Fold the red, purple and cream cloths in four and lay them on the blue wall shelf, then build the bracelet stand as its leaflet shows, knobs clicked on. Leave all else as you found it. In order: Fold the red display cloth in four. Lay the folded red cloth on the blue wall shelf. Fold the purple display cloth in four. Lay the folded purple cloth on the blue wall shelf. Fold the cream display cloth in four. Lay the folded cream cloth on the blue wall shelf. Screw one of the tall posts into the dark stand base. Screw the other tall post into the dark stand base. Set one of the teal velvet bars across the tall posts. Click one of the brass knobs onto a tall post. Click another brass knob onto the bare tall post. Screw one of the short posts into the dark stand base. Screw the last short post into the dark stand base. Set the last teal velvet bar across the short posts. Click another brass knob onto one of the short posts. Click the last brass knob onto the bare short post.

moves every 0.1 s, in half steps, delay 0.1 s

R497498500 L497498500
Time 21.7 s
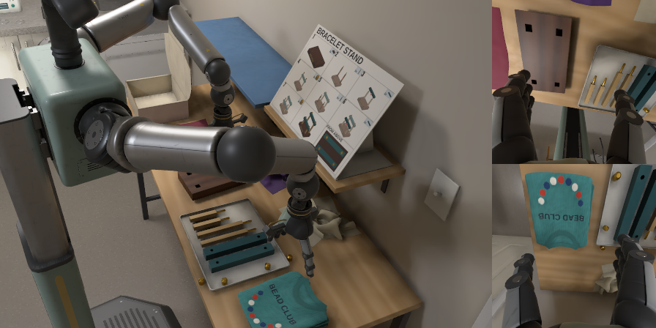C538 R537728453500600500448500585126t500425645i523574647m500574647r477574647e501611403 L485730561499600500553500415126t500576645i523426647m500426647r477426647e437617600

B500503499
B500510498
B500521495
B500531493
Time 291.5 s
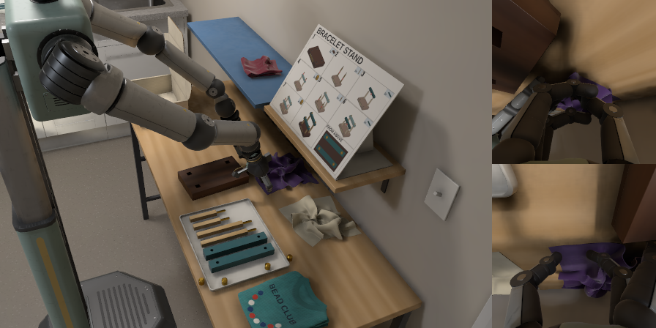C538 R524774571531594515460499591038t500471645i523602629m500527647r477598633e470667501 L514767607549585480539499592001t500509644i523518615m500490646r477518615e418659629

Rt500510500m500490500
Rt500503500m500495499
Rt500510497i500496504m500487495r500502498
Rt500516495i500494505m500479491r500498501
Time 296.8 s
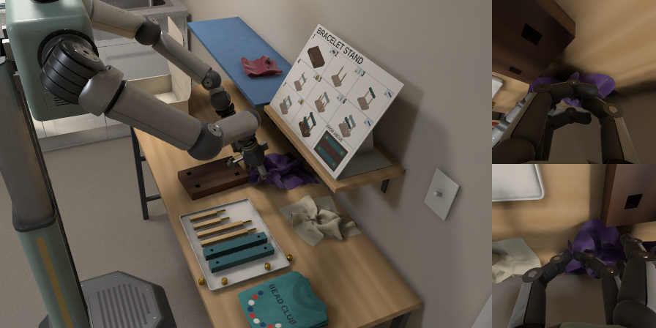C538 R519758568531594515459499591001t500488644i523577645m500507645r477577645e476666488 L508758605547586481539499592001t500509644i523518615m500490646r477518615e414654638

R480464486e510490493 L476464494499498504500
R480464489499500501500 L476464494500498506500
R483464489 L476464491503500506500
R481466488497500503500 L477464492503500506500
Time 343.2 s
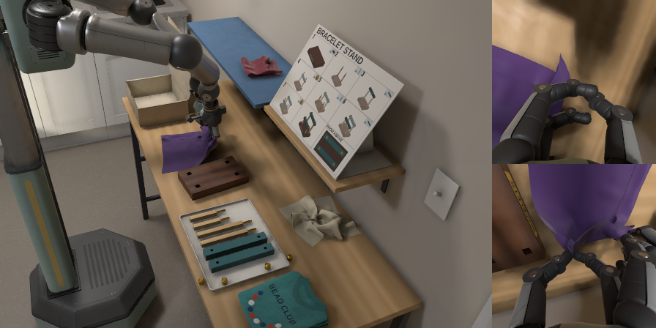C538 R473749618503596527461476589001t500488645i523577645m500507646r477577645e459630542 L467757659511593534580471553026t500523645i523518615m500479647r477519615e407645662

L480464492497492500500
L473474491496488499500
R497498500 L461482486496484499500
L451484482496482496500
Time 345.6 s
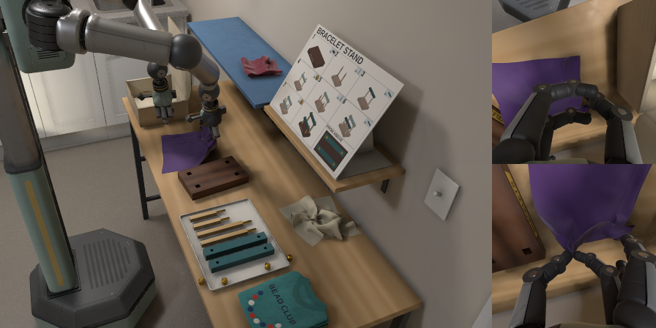C538 R473749618503596527461476589001t500488645i523577645m500507646r477577645e459630542 L424749646506599513491488599026t500523645i523518615m500479647r477519615e392645696

L474512495489470495500
L474514495490472496500e475514521
L477512495490476496500e479510516
L483510495493482496500
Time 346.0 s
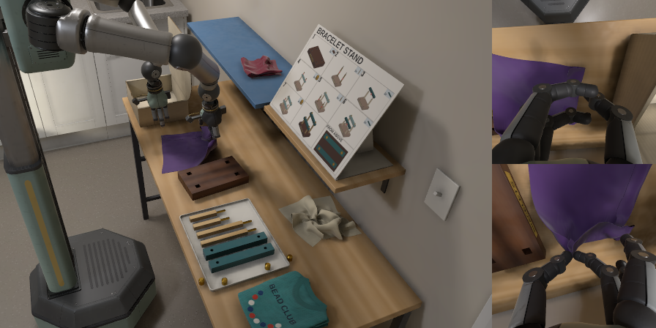C538 R473749618503596527461476589001t500488645i523577645m500507646r477577645e459630542 L418752645507600507470496595026t500523645i523518615m500479647r477519615e387648700

L486508498496488499500
L491504497497492500500
hold
hold
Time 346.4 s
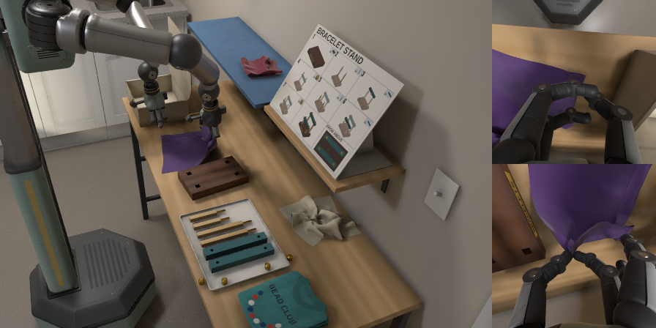C538 R473749618503596527461476589001t500488645i523577645m500507646r477577645e459630542 L416754644508600504460500592026t500523645i523518615m500479647r477519615e384650702

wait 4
L499500499
hold
L499498499
hold
Lt500501500i500479522m500499500r500479522
Lt500504500i500414533m500496500r500414533
Lt500508500i500384510m500492500r500384510
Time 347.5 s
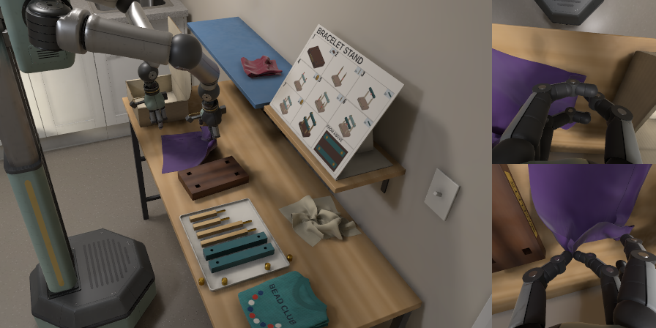C538 R473749618503596527461476589001t500488645i523577645m500507646r477577645e459630542 L416754644508600503460500592026t500523645i523515621m500479647r477515621e384650702

Lt500510500m500490500
Lt500512500i500452480m500489500r500452480
Lt500512500i500483488m500488500r500483488
Lt500513500m500488500
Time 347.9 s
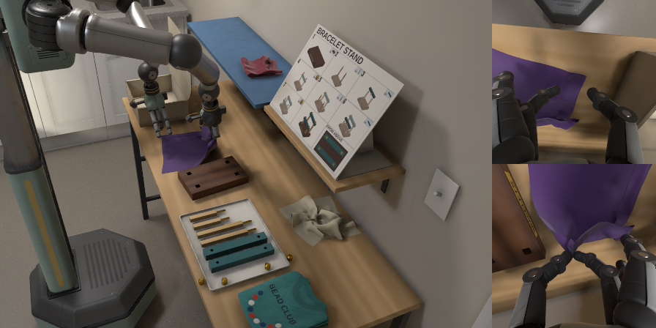C538 R473749618503596527461476589001t500488645i523577645m500507646r477577645e459630542 L416754644508600503460500592045t500532645i523404635m500469647r477404635e384650702

Lt500513500i500497497m500488500
Lt500513499m500488499
Lt500513499i500499499m500488499r500499499
Lt500513500i500497497m500488500
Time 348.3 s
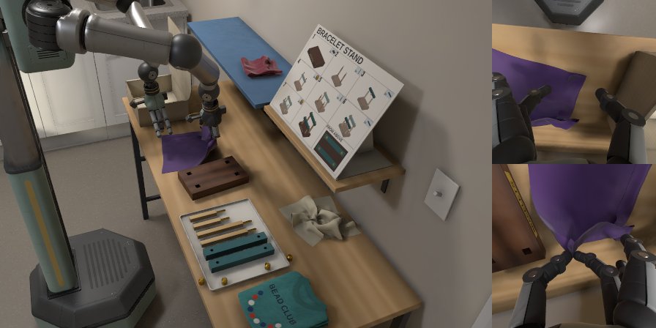C538 R473749618503596527461476589001t500488645i523577645m500507646r477577645e459630542 L416754644508600503460500592074t500546645i523399631m500455647r477398630e384650702

Lt500512500m500488500
Lt500510500m500489500
Lt500512500m500489500
Lt500512500m500489500
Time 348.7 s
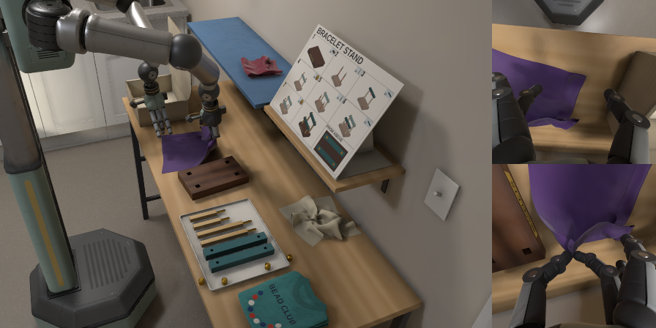C538 R473749618503596527461476589001t500488645i523577645m500507646r477577645e459630542 L416754644508600503460500592102t500560645i523399631m500440647r477399630e384650702

Lt500513500m500489500
Lt500507501
hold
Lt500503499
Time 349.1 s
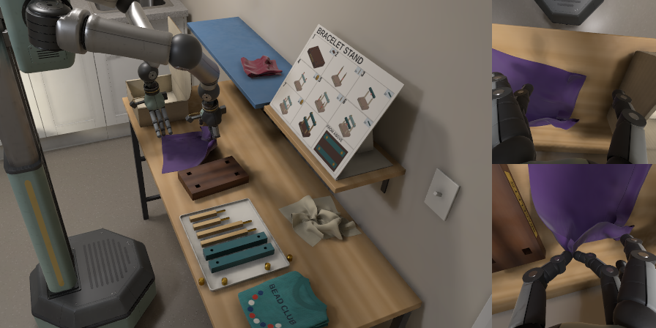C538 R473749618503596527461476589001t500488645i523577645m500507646r477577645e459630542 L416754644508600503460500592126t500574646i523399631m500426647r477399630e384650702

Lt500500499i500498498m500502500
Lt500496499m500506500
L499500499t500493500m500508500
L500502500500500497500t500490500m500510500
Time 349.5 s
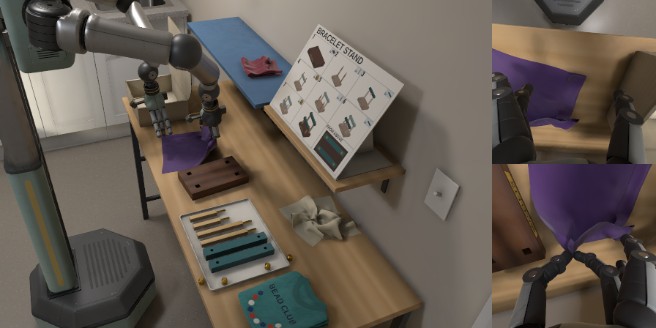C538 R473749618503596527461476589001t500488645i523577645m500507646r477577645e459630542 L416754644508600503460500592126t500573645i523400631m500429647r477399630e384650702

L499504501t500490499m500510499
L499506501500500497500t500492499m500510499
L499506501503500497500t500493499m500510499
L499506501503500497500t500494500m500510500
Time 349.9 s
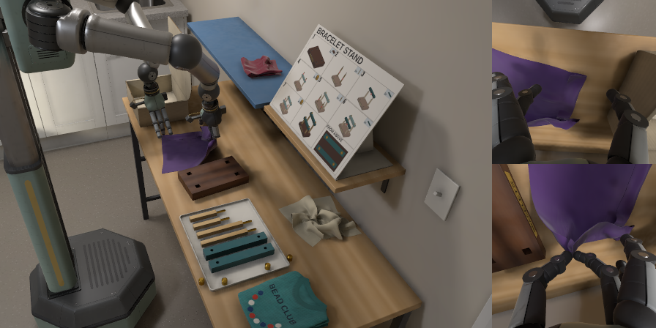C538 R473749618503596527461476589001t500488645i523577645m500507646r477577645e459630542 L416755644509600503460501592102t500562645i523400632m500442647r477399630e383651702

L500506500t500494500m500511500
L501506501500500497500t500493500m500512501
L500506500501500496500t500492500m500512500
L500506500501500496500t500491500m500512500
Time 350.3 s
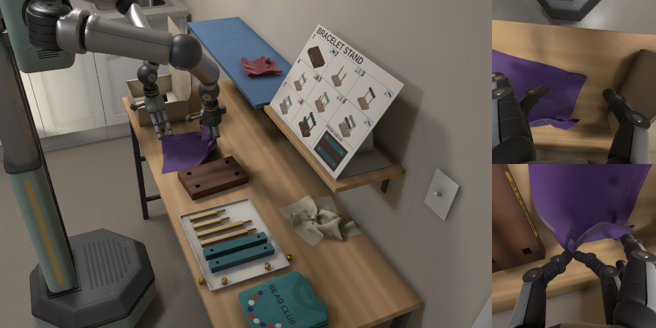C538 R473749618503596527461476589001t500488645i523577645m500507646r477577645e459630542 L417757645511599505460500592083t500555645i523400632m500455646r477399630e383652702

L500506500t500491500m500512500
L500506503501500496500t500491500m500511500
L499508501t500491500m500506500
L500508500t500491500m500505500
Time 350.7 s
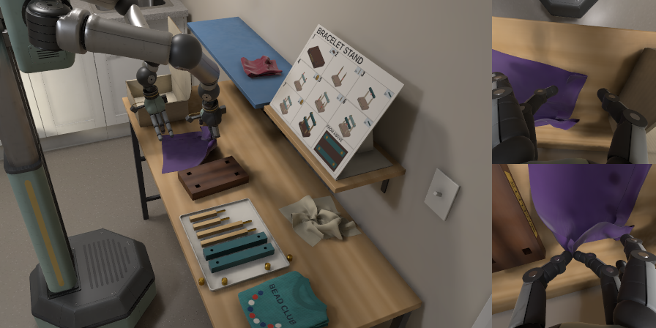C538 R473749618503596527461476589001t500488645i523577645m500507646r477577645e459630542 L417759645514599506460500592060t500546645i523400632m500469647r477399630e382653702

L500506500501500499500t500491500m500504500
L499506501501500496500t500490500
L499506501501500496500t500489500
L499506501501500496500t500498499m500505499r500499499
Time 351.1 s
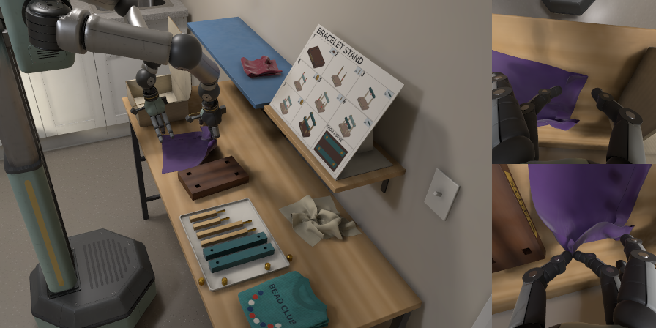C538 R473749618503596527461476589001t500488645i523577645m500507646r477577645e459630542 L417760645515599506460500592045t500536645i523400632m500474647r477399630e382654702

L501506501t500494498i500500499m500511497r500501501
L501506501503500497500t500497500i500497497m500499500r500498498
L501506501t500498500i500497497m500499500r500498498
L500506500500500497500t500494499i500497498m500505499r500500499
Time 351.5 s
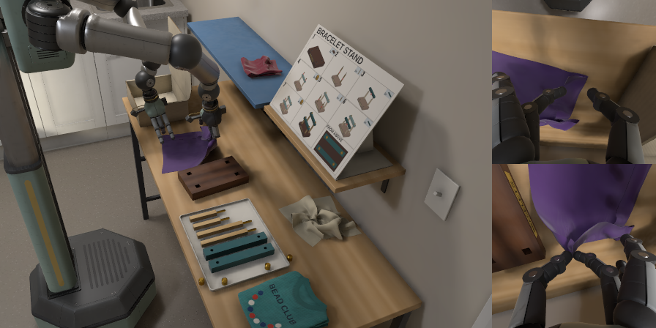C538 R473749618503596527461476589001t500488645i523577645m500507646r477577645e459630542 L418762646518598508460500592031t500530644i523402633m500480645r477399631e381655701

L499504499500500497500t500498500i500496496m500497501r500497498
L497502500r500496496
Lr500497497
hold
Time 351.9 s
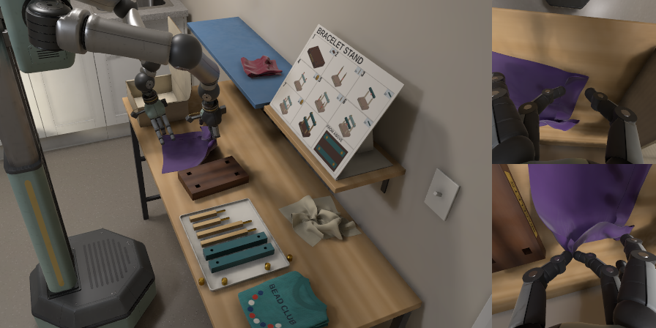C538 R473749618503596527461476589001t500488645i523577645m500507646r477577645e459630542 L418763646519598508460500592032t500527644i523399631m500478646r477399630e381655701

hold
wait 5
L499500499500502500500
L498502496499504501500
L498502496497508506500
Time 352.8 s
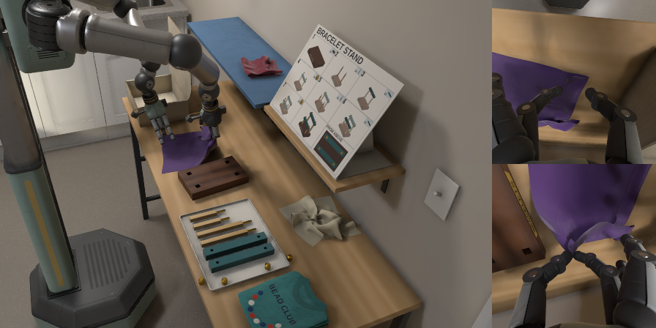C538 R473749618503596527461476589001t500488645i523577645m500507646r477577645e459630542 L418764646519598508461500592034t500527645i523398629m500475647r477398629e381655701

L500504494495510509500
L501508493492514512500
L500510494490518513500
L500512497493516510500
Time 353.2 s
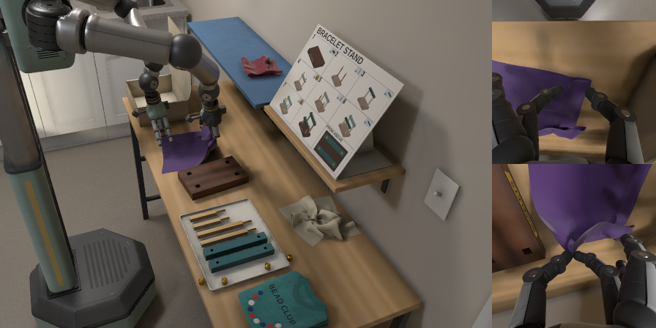C538 R473749618503596527461476589001t500488645i523577645m500507646r477577645e459630542 L418765644512599501469502595034t500527645i523398629m500475647r477398629e382655701

L499512499495510506500
L499512499497504503500
L497514500
L497512500
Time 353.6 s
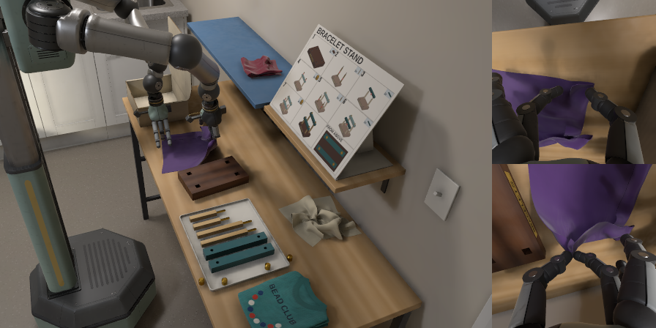C538 R473749618503596527461476589001t500488645i523577645m500507646r477577645e459630542 L419768644508600498475504597034t500527645i523398629m500475647r477398629e382655700

L497508500
L499506499
L499504499
hold
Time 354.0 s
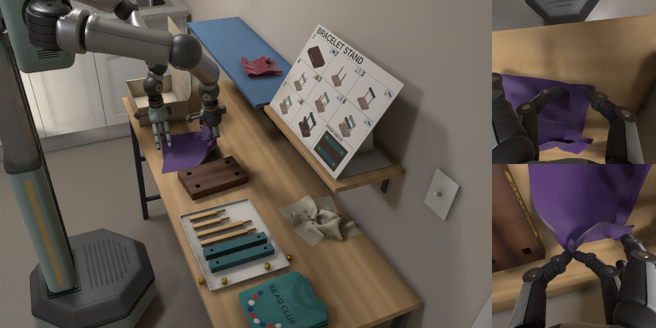C538 R473749618503596527461476589001t500488645i523577645m500507646r477577645e459630542 L418770644508600498475504597034t500527645i523398629m500475647r477398629e382656700

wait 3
L499500501
hold
L497502500
L499500499
hold
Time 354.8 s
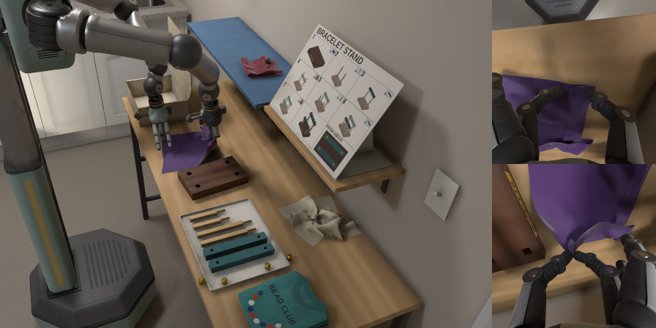C538 R473749618503596527461476589001t500488645i523577645m500507646r477577645e459630542 L418771644508600498475504597034t500527645i523398629m500475647r477398629e382657699

hold
hold
L497498503t500497500m500504500e507494498
L496498504t500496500m500505500
L496498504m500505500
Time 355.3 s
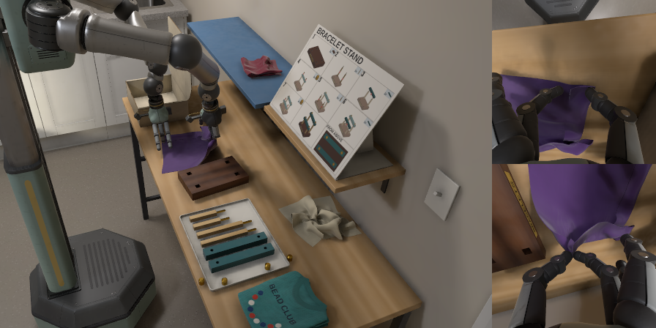C538 R473749618503596527461476589001t500488645i523577645m500507646r477577645e459630542 L418771645508600498475504597033t500527645i523398629m500476647r477398629e382656699

L497500506t500496500m500505500
L497500506t500496500m500505500
L497498506t500496500m500505500
L496498504t500496501m500505500
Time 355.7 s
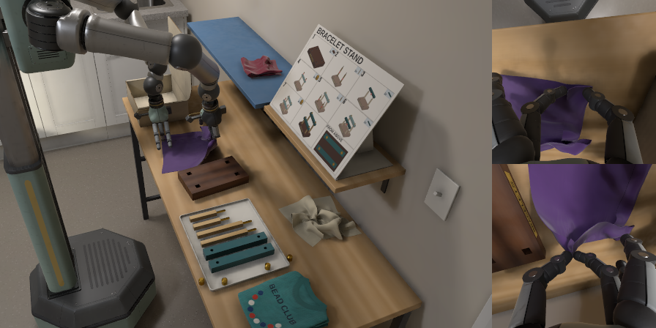C538 R473749618503596527461476589001t500488645i523577645m500507646r477577645e459630542 L418771646508600498475504597023t500522644i523398629m500482647r477398629e382656700

L497498506t500496501m500505500
L497498506t500496500m500505500
L497498506t500495500m500505500
L496498504t500494500m500505500
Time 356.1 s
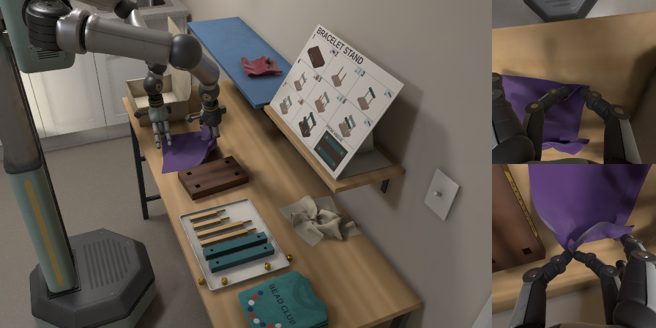C538 R473749618503596527461476589001t500488645i523577645m500507646r477577645e459630542 L418771647508600498475504597013t500518645i523398629m500488647r477398629e381655701

L496498504m500505500
Lt500495500m500505500
Lt500495500m500506500
Lt500495500m500506500
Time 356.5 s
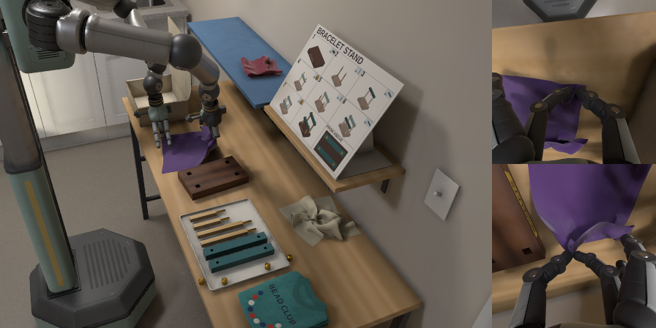C538 R473749618503596527461476589001t500488645i523577645m500507646r477577645e459630542 L418771648508600498475504597002t500512645i523398629m500493647r477398629e381655702

Lt500494499m500506499
Lt500493499
Lt500497499
Lt500493497i500502502m500511495r500502502
Lt500490495i500504503m500516492r500506505
Lt500488495i500506505m500518491r500506505
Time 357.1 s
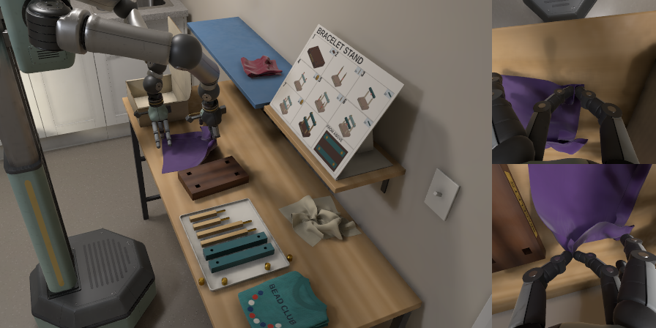C538 R473749618503596527461476589001t500488645i523577645m500507646r477577645e459630542 L418771648508600498475504597000t500510646i523398629m500495648r477398629e381655702

L499498501i500506505r500506505
L497494503503500500500t500489495i500506505r500506505
L497488503i500507505r500507505
L494484503504498501500i500507504r500507505
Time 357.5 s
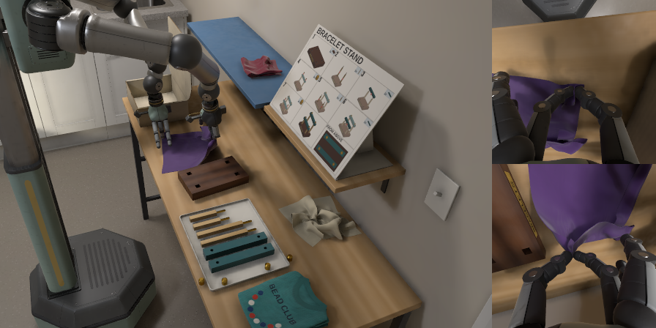C538 R473749618503596527461476589001t500488645i523577645m500507646r477577645e459630542 L418770648508600498475503597000t500510646i523405635m500495648r477405635e381655702

L492482506506498503500i500507504r500506504
L492480506509498503500i500507504r500506504
L492482509509498503500i500506504
L489486509507498504500i500506503
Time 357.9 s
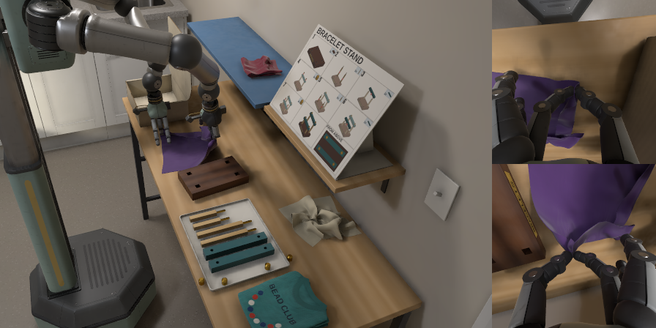C538 R473749618503596527461476589001t500488645i523577645m500507646r477577645e459630542 L416767650506600503474499597000t500510646i523413640m500495648r477413641e382653702

L489490509507498504500i500506503r500501500
L489494509507498501500i500506503
L488498510507498501500r500501500
L485500513506496503500r500503501
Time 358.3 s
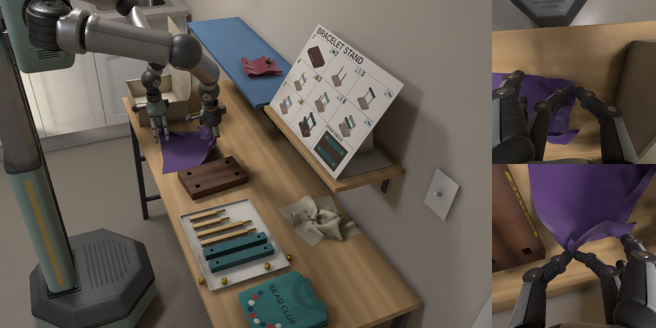C538 R473749618503596527461476589001t500488645i523577645m500507646r477577645e459630542 L414765652504600508473493596000t500510646i523420644m500495648r477416642e383653701

L483502512504496504500r500504502
L483502512506494503500r500504502
L483504512506494503500r500504502
L482506510506496503500
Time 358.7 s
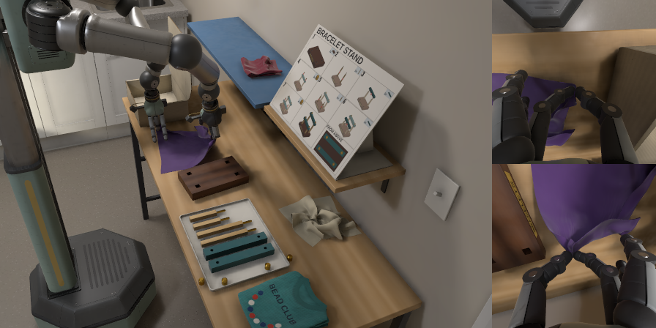C538 R473749618503596527461476589001t500488645i523577645m500507646r477577645e459630542 L411765654502599512470489595000t500510646i523423645m500495648r477419644e383653701

L485508510506498503500
L487506507503498503500
L489504506503498503500
L492502503
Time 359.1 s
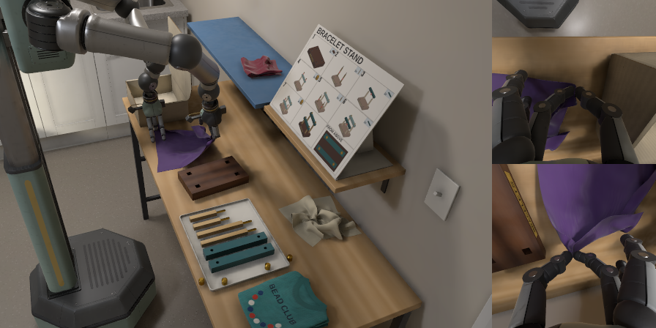C538 R473749618503596527461476589001t500488645i523577645m500507646r477577645e459630542 L409767657499599516468485593000t500510646i523423645m500495648r477422645e383654700

L496500502
hold
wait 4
L499500499
R499502501
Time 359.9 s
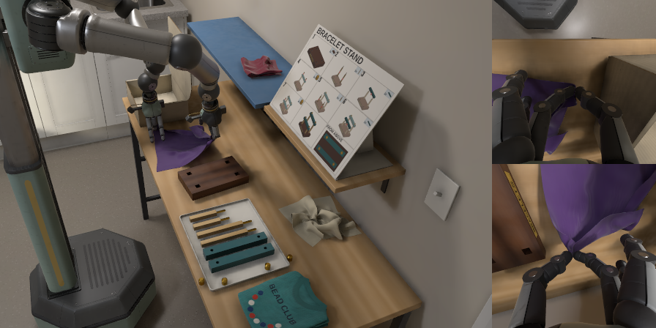C538 R473749618503596527461476589001t500488645i523577645m500507646r477577645e459630542 L408767657498599516467484593000t500509646i523423645m500495648r477422645e383655700

R500504503 L497502500501500499500
R500508503499500499500
R502510504 L499502499501500499500
R502514507500502497500 L499504499503500497500
